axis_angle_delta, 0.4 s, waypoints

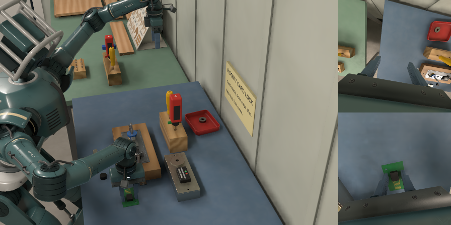R 402 -222 856, 0 0 -100, -96 -29 0, 34. L 452 450 1122, 0 -1 -100, 25 -97 1, 74. Base. Camera 622 -1318 1932, -6 83 -55, 100 5 -2

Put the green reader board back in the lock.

right position: 0.0 0.0 0.0; gripper: 2.6
base: 0.0 0.0 0.0
